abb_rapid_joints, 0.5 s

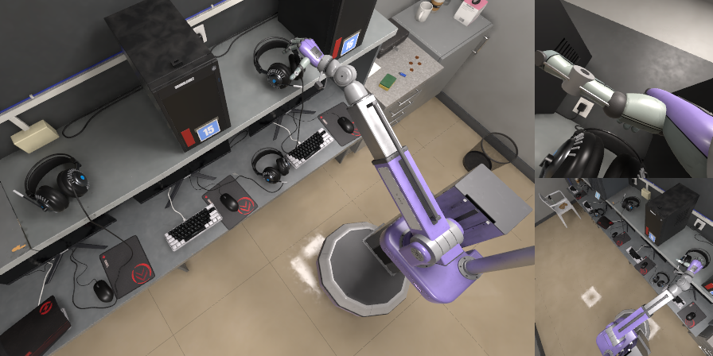R joints 93 113 191 43 -30 -29, 100 -829 714, 33 -74 -59, 4 -61 79, 39, tips 122 7 38, 22 61 122, 4 60 123, -13 63 120, -27 74 107. Torso joints 709. Camera 665 -177 1603, -22 -31 -92, -81 59 0
MoveAbsJ [93.1,113.1,190.8,43.0,-29.7,-28.7], vmax, fine, tool0;
g_MoveTo 39.2;
Set_thumb [121.9,6.6,37.9];
Set_index [22.2,61.3,122.2];
Set_middle [4.3,60.1,122.9];
Set_ring [-12.8,63.2,119.7];
Set_little [-27.2,73.9,107.1];
Set_torso [709.2];

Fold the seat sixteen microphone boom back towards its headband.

MoveAbsJ [92.4,107.8,134.8,91.8,-13.0,-74.0], vmax, fine, tool0;
g_MoveTo 39.5;
Set_thumb [121.9,6.5,37.8];
Set_middle [4.3,60.0,122.9];
Set_little [-26.3,73.9,107.0];
